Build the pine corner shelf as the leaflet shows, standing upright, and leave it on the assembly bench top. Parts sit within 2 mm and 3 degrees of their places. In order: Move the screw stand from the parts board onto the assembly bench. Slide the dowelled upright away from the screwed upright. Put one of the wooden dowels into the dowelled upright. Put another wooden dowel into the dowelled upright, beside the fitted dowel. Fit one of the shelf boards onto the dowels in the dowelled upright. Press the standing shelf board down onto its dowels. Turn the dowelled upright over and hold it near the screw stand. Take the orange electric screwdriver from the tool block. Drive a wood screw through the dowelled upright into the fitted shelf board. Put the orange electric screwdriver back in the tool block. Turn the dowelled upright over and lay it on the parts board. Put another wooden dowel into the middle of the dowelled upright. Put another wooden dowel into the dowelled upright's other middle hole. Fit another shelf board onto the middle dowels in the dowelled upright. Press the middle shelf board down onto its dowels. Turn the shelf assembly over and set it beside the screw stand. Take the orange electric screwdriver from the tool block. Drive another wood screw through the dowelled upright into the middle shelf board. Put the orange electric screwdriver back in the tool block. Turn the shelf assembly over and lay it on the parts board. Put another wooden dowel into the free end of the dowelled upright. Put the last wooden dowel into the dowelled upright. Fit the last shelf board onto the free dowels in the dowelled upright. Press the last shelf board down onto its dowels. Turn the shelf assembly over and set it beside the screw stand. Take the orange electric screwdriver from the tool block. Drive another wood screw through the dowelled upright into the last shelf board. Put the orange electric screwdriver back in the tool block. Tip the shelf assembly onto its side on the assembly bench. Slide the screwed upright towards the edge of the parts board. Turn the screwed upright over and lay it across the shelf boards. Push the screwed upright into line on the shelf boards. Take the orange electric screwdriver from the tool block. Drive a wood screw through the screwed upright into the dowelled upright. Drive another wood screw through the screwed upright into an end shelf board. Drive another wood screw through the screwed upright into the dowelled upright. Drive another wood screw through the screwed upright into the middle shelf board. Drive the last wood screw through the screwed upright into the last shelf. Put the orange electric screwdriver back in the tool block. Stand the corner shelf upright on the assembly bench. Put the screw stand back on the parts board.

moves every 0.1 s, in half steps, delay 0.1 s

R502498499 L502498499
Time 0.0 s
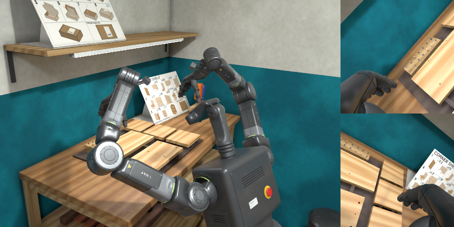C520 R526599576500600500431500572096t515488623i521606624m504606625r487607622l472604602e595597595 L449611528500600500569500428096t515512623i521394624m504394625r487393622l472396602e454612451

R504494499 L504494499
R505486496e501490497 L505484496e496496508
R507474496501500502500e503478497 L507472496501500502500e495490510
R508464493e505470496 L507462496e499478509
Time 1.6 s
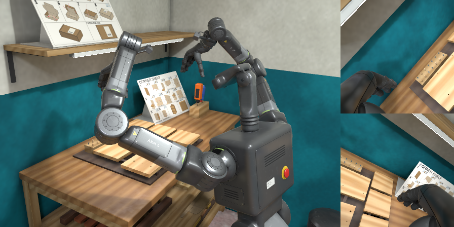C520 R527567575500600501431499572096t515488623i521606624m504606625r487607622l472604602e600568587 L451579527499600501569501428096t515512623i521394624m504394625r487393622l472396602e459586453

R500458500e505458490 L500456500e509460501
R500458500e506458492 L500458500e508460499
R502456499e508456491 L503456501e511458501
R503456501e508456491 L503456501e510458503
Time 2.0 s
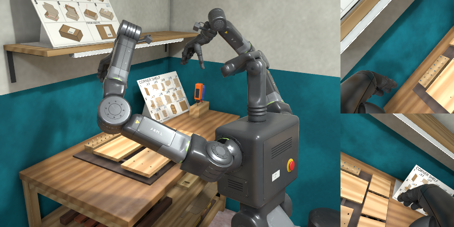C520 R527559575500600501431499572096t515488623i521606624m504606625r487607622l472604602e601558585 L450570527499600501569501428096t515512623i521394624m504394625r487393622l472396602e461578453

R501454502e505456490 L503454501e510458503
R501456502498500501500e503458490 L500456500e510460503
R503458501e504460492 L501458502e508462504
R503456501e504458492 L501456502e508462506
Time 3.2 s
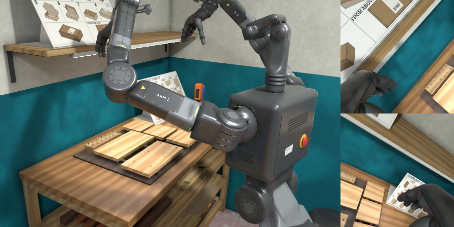C520 R526533576500600500431500572096t515488623i521606624m504606625r487607622l472604602e603532580 L449545528500600500569501428096t515512623i521394624m504394625r487393622l472396602e466554455

R502486499500500500500e499486503 L503488501500500500500e499494511
R502494499 Le499502511
hold
L503496497500500500500
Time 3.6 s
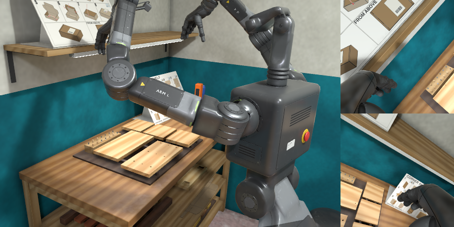C520 R526532576500600500431500572096t515488623i521606624m504606625r487607622l472604602e603528581 L449544528500600500569500428096t515512623i521394624m504394625r487393622l472396602e466552457

R504496499
hold
L504506499501502502500
L504530499506504504500e488518466
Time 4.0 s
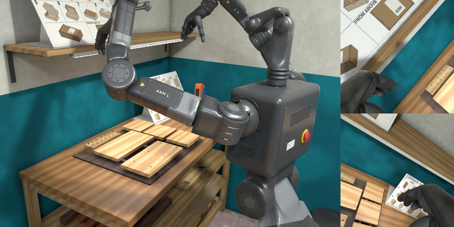C520 R526532576500600500431500572096t515488623i521606624m504606625r487607622l472604602e603529581 L449544528500600500569500428096t515512623i521394624m504394625r487393622l472396602e466552457

L505558496511506507500e480542448
L506580494513508508500e477564440
L508592493514512510500e480574435
L508598493517512511500e487580431
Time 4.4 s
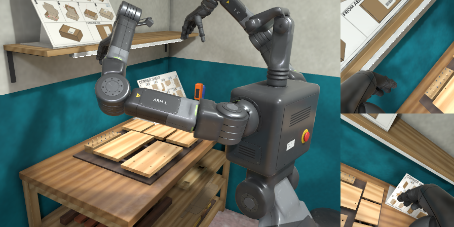C520 R526531576500600500431500572096t515488623i521606624m504606625r487607622l472604602e603529581 L450557528495600508565509424096t515512623i521394624m504394625r487393622l472396602e462561448

L509602495517512511500e494584432
L509602495517512511500
L509600495517512513500
L509604495517512511500
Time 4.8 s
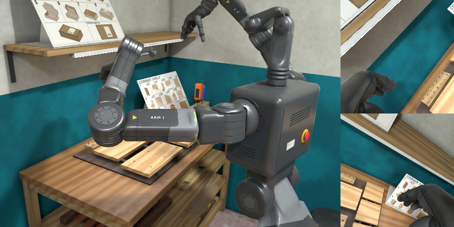C520 R525531576500600500431500572096t515488623i521606624m504606625r487607622l472604602e603528581 L451579527487597520556524421096t515512623i521394624m504394625r487393622l472396602e461577433

L507600496517512511500
L507590496515512512500
L507578496512510511500
L508560497511508507500
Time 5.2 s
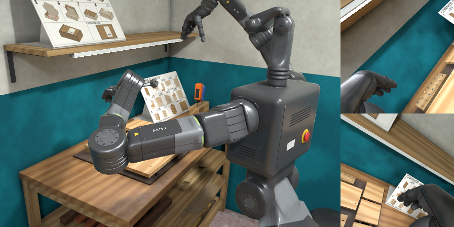C520 R525532576500600500431500572096t515488623i521606624m504606625r487607622l472604602e603529581 L451600526481593532547537420096t515512623i521394624m504394625r487393622l472396602e465588418

L506542498508506504500
L504518501
hold
hold
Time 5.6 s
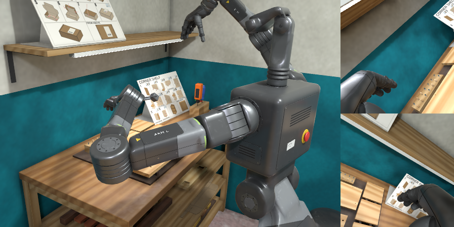C520 R525531576500600500431500572096t515488623i521606624m504606625r487607622l472604602e603529581 L452607526480591537543542420096t515512623i521394624m504394625r487393622l472396602e467591412

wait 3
L504494499
L506494500
hold
hold
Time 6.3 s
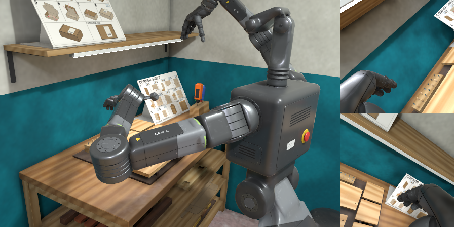C520 R525531576500600500431500572096t515488623i521606624m504606625r487607622l472604602e603528581 L452607526480591537543542420096t515512623i521394624m504394625r487393622l472396602e467591412

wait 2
R501500497496500501500
R496506493491498505500
R487512487484498510500
R481516481475498515500e504516511
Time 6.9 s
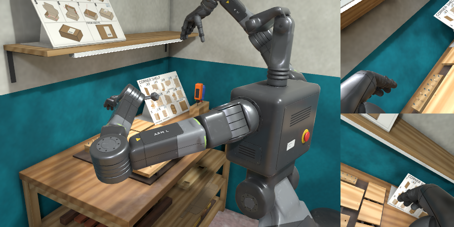C520 R525532575499600497431501572096t515488623i521606624m504606625r487607622l472604602e603529581 L452607526480591537543542420096t515512623i521394624m504394625r487393622l472396602e467591412

R474520473466498518500e507520514
R471520465458498521500e505528520
R470518455449498524500e507536525
R472514448439500525500e512542528 L502498499
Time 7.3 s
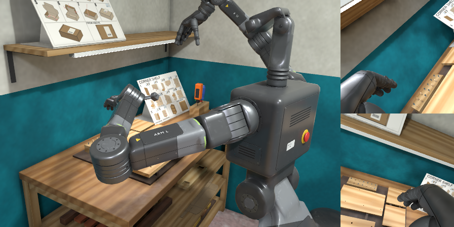C520 R518536569487596475429509570096t515488623i521606624m504606625r487607622l472604602e604534584 L452607526480591537543542420096t515512623i521394624m504394625r487393622l472396602e467591412

R474508443428502525500e514546529
R478496442417506522500e514552529
R485480444405508520500e519558530
R493466454395512515500e520562529
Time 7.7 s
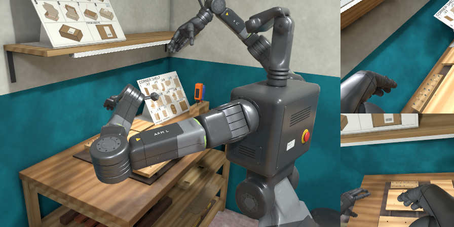C520 R511537555471568432427530561096t515488623i521606624m504606625r487607622l472604602e606543590 L452607526480591537543542420096t515512623i521394624m504394625r487393622l472396602e467591412

R500452468387514509500e524566528
R506442487378514502500e527566524
R511436513367512495500e529570522
R514436542361512489500e534572520
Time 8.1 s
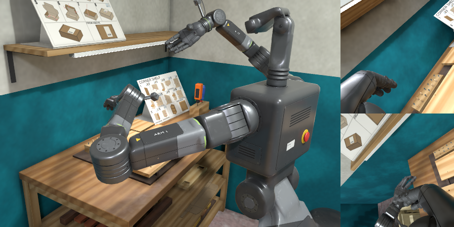C520 R509526547460498408428563529096t515488623i521606624m504606625r487607622l472604602e611556596 L452607526480591537543542420096t515512623i521394624m504394625r487393622l472396602e467591412

R516446571359510483500e537570515
R519460597358506479500e542570511
R517486619354504476500e542566507
R516512634354502474500
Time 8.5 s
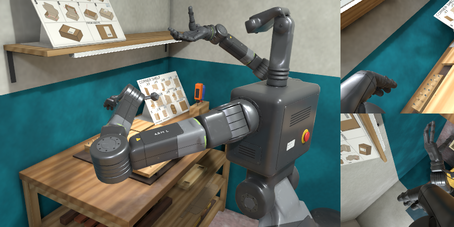C520 R511512563449427455437567462096t515488623i521606624m504606625r487607622l472604602e619571599 L452607526480591537543542420096t515512623i521394624m504394625r487393622l472396602e467591412

R516542640352502475500
R518574638354502474500
R521598628359502477500
R524620612364504479500
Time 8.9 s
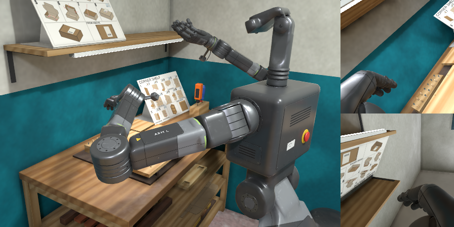C520 R514520595434435538444508418096t515488623i521606624m504606625r487607622l472604602e629583599 L452607526480591537543542420096t515512623i521394624m504394625r487393622l472396602e467591412

R527638592368506480500
R535644571375510481500e550530487
R541650552382514481500
R545644531392518482500
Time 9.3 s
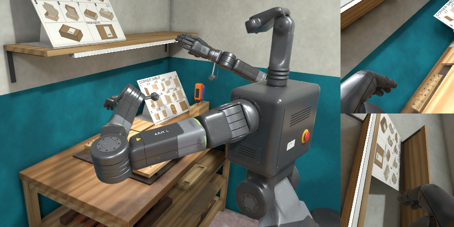C520 R519551617432505573437445445096t515488623i521606624m504606625r487607622l472604602e639591596 L452607526480591537543542420096t515512623i521394624m504394625r487393622l472396602e467591412

R545638514401520483500
R549630500412520484500
R549616489423520484500
R547598484433520483500
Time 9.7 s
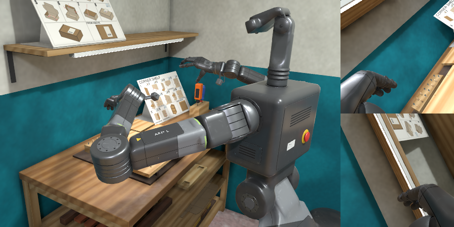C520 R529583620445562556426433501096t515488623i521606624m504606625r487607622l472604602e648595593 L452607526480591537543542420096t515512623i521394624m504394625r487393622l472396602e467591412

R544582481444520483500
R538566481455518486500
R530550481466514488500
R522534484476510491500
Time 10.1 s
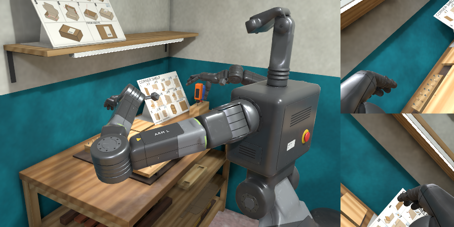C520 R539603616459586531422449538096t515488623i521606624m504606625r487607622l472604602e653596591 L452607526480591537543542420096t515512623i521394624m504394625r487393622l472396602e467591412

R516520490485506494500
R507506496493502498500
hold
hold
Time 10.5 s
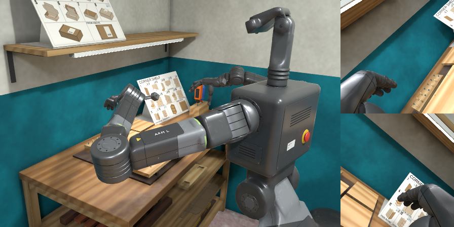C520 R542608613464591522423458547096t515488623i521606624m504606625r487607622l472604602e655596591 L452607526480591537543542420096t515512623i521394624m504394625r487393622l472396602e467591412

hold
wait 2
R502496499
hold
hold
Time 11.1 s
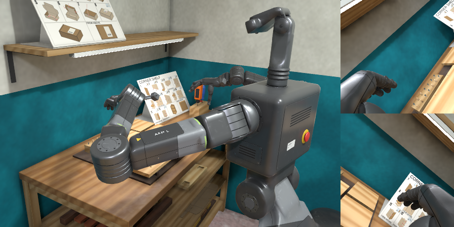C520 R542608613464591522423458547096t515488623i521606624m504606625r487607622l472604602e655595591 L452607526480591537543542420096t515512623i521394624m504394625r487393622l472396602e467591412

hold
R483510506496500495500t500504501i500496501m500496500r500496500l500497502 L499510522494496496500t500496501i500504501m500504500r500505500l500503502
R462522513494500487500t500510501i500490501m500490500r500490500l500493504 L498522545489494491500t500490501i500510501m500510500r500510500l500507504
R444534521489500480500t500511501i500488501m500488500r500488500l500491504 L496534567483492487500t500493502i500503501m500502500r500506500l500504502e480518596
R433540525486500477500t500512500i500489500m500488500r500488500l501491504 L494540580478490486500t500473503i500513502m500509500r500506500l500505502e483516610
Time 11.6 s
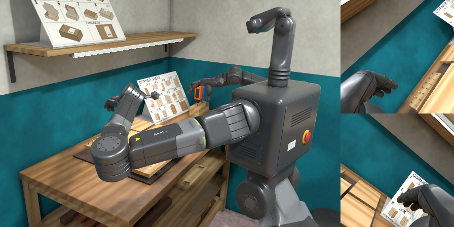C520 R539610614468593520421462548094t515492624i521601625m504602625r488602622l472601604e649597592 L452609530482593533546538420094t515508624i521399625m504398625r488398622l472399604e465594419

R426546525485500475500t500507501i500498500m500499500r500494500l501495502 L494546589476488485500t500497500i500503500m500503500l500502501e490514624
R424546524485502474500t501527500i500487501m500493500r500496500l500497502 L495548590475488483500t500486501i500508501m500505500
R424546526485502474500t500503500i500499500m500499500r500498500l500498501 L494546589477488482500t502469495i499516500m500509500
R426546523485500475500t501519498i500490500m500493500 L496546588477488482500t500507499i500497499m500501500
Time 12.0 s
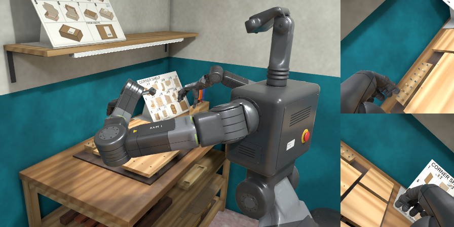C520 R524620620485599509416483552070t515507625i521590626m504593625r488591622l472593608e627600596 L451619548492598515556517419074t515494626i521407626m504404625r488404622l472404607e463596444

R426546523485500475500t499488499i500504499m500499500 L494546589475488483500t500493499i500505500m500505500
R426544525485500475500 L494546589476488485500t499526499i501488498m500495500
R433542525488500477500 L494542582478490486500m500497500
R439538521491502480500 L496538573483490487500
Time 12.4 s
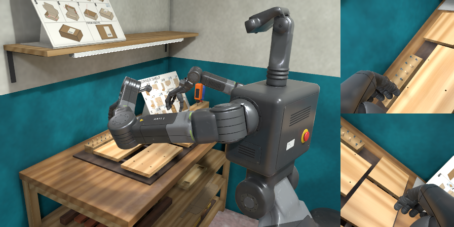C520 R509630625504600497415506552063t515510625i521587626m504589625r488590622l472591608e602598593 L450630566504600497564495423061t515486626i521412627m504409625r488404622l472403606e469595471

R453530516492502484500 L496530556486492490500t500506499
R466520512494500489500 L497522541489494493500
R480510505498500494500 L499512522494496496500
hold
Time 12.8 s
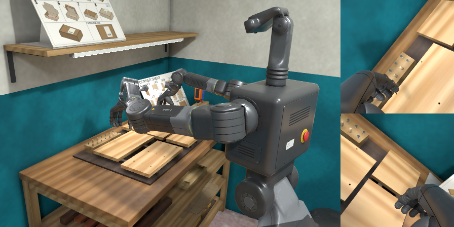C520 R499637628517598489416520551070t514504624i521589625m504589625r488590622l472591608e580591585 L449637579514598485567480428082t515501625i521404625m504405625r488404622l472403606e481591492

hold
L501496497
hold
hold
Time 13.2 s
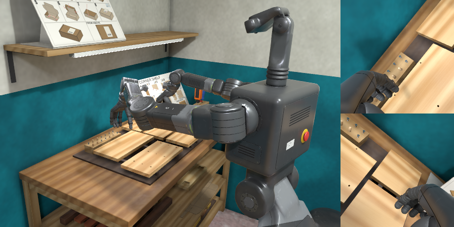C520 R498638628518598490417521551070t514504624i521589625m504589625r488590622l472591608e578590584 L450638580514598485567479429082t515502625i521404625m504405625r488404622l472403606e482590494

hold
R503498497
R505496496 L501498496
hold
L501498496
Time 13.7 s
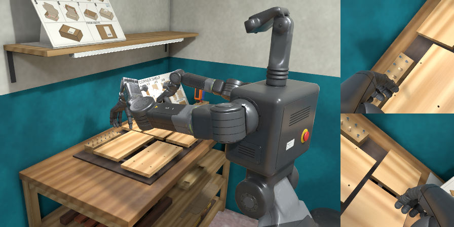C520 R498638628518598490417521551070t514504624i521589625m504589625r488590622l472591608e579591584 L449638580514598485567479429082t515502625i521404625m504405625r488404622l472403606e482590494

hold
hold
B502499505
B508494518
B516489536
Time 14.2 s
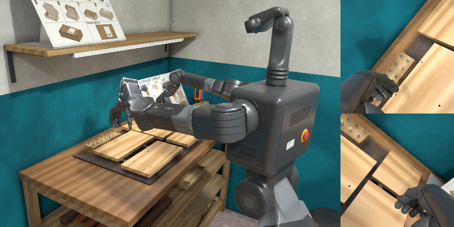C520 R497638628518598490416521551070t514504624i521589625m504589625r488590622l472591608e578591585 L448637579514598485568479429082t515502625i521404625m504405625r488404622l472403606e482590494

B523484551
B528481561
B530480564
B527482559
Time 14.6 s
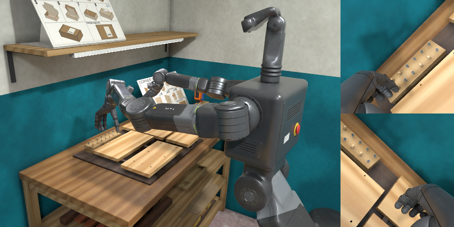C520 R472638625519598492409521537070t514504624i521589625m504589625r488590622l472591608e561590592 L431638569517598487578479441082t515502625i521404625m504405625r488404622l472403606e479590490

B521486546
B513492528
hold
hold
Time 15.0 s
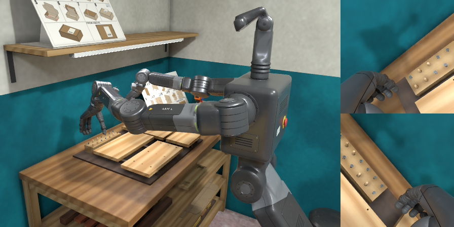C520 R452638620520598495406521526070t514504624i521589625m504589625r488590622l472591608e543591600 L419638559518598490584479451082t515502625i521404625m504405625r488404622l472403606e475590485

hold
hold
hold
hold
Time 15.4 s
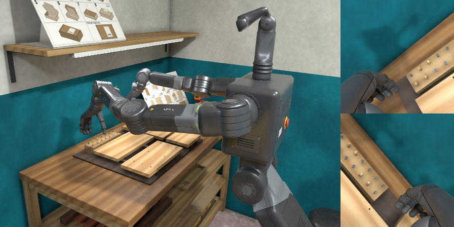C520 R454638619520598495406521526070t514504624i521589625m504589625r488590622l472591608e543591599 L420637559518598490584479450082t515502625i521404625m504405625r488404622l472403606e475590485

R501498497
hold
hold
hold
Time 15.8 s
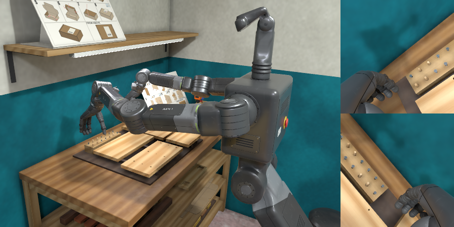C520 R453638619520598495406521526070t514504624i521589625m504589625r488590622l472591608e543591599 L420638559518598490584479450082t515502625i521404625m504405625r488404622l472403606e475590485

hold
R501506497e493514492 L502506499e505516509
R501522497e490542489 L502522499e506546513
R503542497e490566489 L504542499e507572514
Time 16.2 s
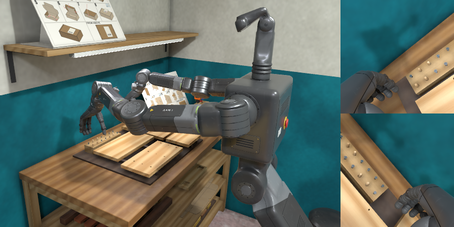C520 R453639619520598495406521526070t514504624i521589625m504589625r488590622l472591608e543592599 L420639559518598490584479450082t515502625i521404625m504405625r488404622l472403606e475591486

R502548499e490572491 L502550499e507578514
R502544499500500500500e490570491 L501546497e505574515
R503534497e489564493 L503534497e505568513
R503514497e490552495 Le503554514
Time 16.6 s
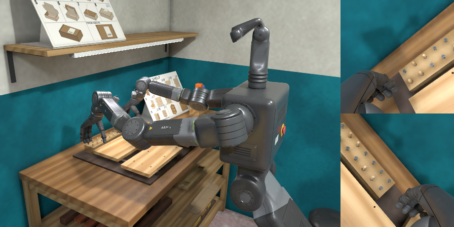C520 R453650619520598494406521526070t514504624i521589625m504589625r488590622l472591608e542607597 L420649559518598490584479450082t515502625i521404625m504405625r488404622l472403606e477607488

R504498499e492528494
Re494504496
L501494497
hold
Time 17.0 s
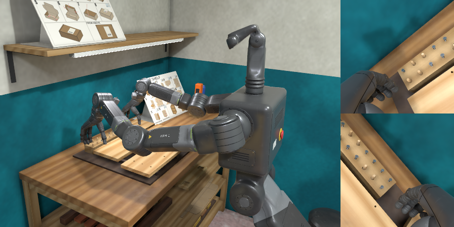C520 R453650619520598495406521526070t514504624i521589625m504589625r488590622l472591608e540614597 L420650559518598490584479450082t515502625i521404625m504405625r488404622l472403606e477615489

hold
R499512496 L503510497
R498522494 L502520495
R500526494 L502526495
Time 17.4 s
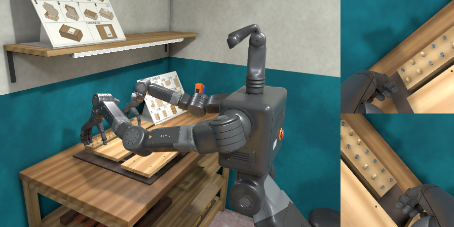C520 R453652619520598495406521526070t514504624i521589625m504589625r488590622l472591608e540614597 L420651559518598490584479450082t515502625i521404625m504405625r488404622l472403606e477615489

R501520496 L501522497
R501512497
hold
R504498499 L503498497
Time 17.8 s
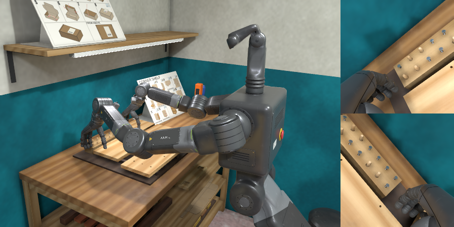C520 R453656618520598495406521526070t514504624i521589625m504589625r488590622l472591608e540616596 L420655559518598490584479450082t515502625i521404625m504405625r488404622l472403606e478617488

hold
hold
R502510499 L502510499
R502524499 L502524499
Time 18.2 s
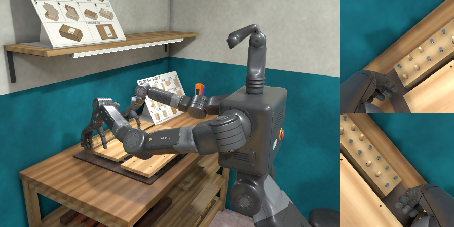C520 R453656618520598495406521526070t514504624i521589625m504589625r488590622l472591608e540616596 L420656558518598490584479450082t515502625i521404625m504405625r488404622l472403606e478618488

R503532497501498502500 L504532501
R507528496 L506528498
R516518492 L517518494
R525506485 L526506489
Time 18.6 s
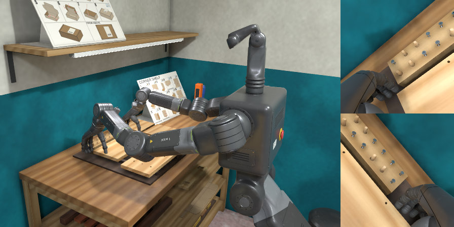C520 R454663618520598495405520526070t514504624i521589625m504589625r488590622l472591608e542619595 L421662558518598489584479450082t515502625i521404625m504405625r488404622l472403606e479620488

R526500483 L529500486
R523498486 L523498488
R516498490i500498500 L514498491i500502501
hold
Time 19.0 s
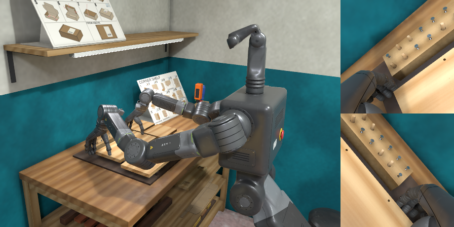C520 R458663615519598495405520526071t514504624i521591625m504589625r488590622l472591608e546625597 L426662556518598490584480450083t515502625i521403625m504405625r488404622l472403606e479625484

Ri500497500
Li499502500
Ri500498501
Li500500499
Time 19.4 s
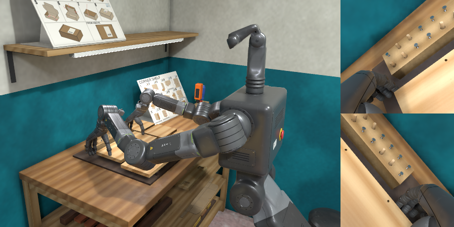C520 R458663615519598495405520526070t515504624i521589625m504589625r488590622l472591608e547626597 L426663556518598490584479450082t515502625i521405626m504405625r488404622l472403606e479626483

hold
Li500499500
Ri500500499
Ri500501499
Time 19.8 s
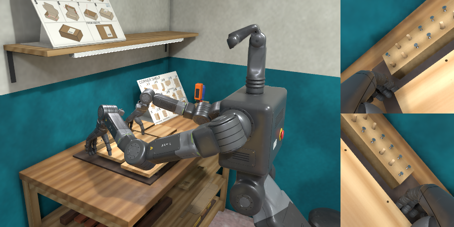C520 R458663615519598495405520526069t515504624i521588626m504589625r488590622l472591608e547626597 L426663556518598490584479450082t515502625i521405625m504405625r488404622l472403606e479626483

hold
Ri500501500
R502496499 L504496499
R498474501 L499476498
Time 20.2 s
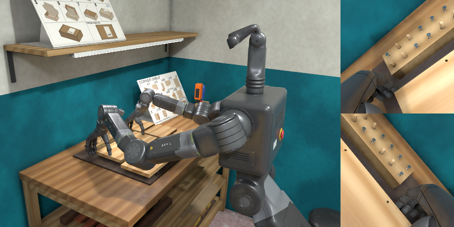C520 R458663615519598495405520526070t514504624i521589625m504589625r488590622l472591608e547626597 L426662556518598490584479450082t515502625i521404625m504405625r488404622l472403606e479626483

R497448503 L494448496
R509422501501500508500 L485430475501494502500
R528408501504500518500 L481430450499488504500
R555412500506502523500 L477454421499486504500
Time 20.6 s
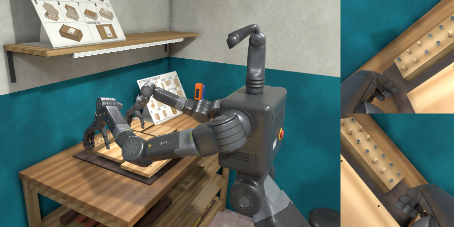C520 R459651616516599496405516526070t515504624i521589625m504589625r488590622l472591608e547623599 L423652553517598490586480453082t515502625i521404625m504405625r488404622l472403606e477623483

R577418497507500525500 L476478400501486504500
R594430495507500527500 L476502386501486504500
R599436493507500527500 L476510388501486504500
R604442494507500525500 L479516389499484504500
